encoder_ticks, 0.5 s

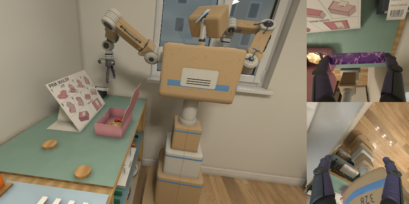R joints 142 30 -100 116 -84 49 -46, 292 -205 376, -3 3 -100, -76 -65 0, 126, tips 0 -75 146, 0 74 147. L joints 31 134 -56 116 -58 30 -86, 118 590 231, 0 -7 -100, 100 4 0, 126, tips 0 75 146, 0 -78 145. Torso joints 559. Base. Camera -975 155 530, 92 9 -37, 13 -99 8
3667,2392,906,3368,1094,2600,1529,126,0,-75,146,0,74,147,2402,3572,1410,3363,1386,2386,1067,126,0,75,146,0,-78,145,559,0,0,2048

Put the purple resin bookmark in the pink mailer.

3666,2393,905,3366,1093,2600,1526,126,0,-75,146,0,74,147,2401,3571,1413,3364,1385,2386,1069,121,0,61,150,0,-55,152,559,-52,-17,2232
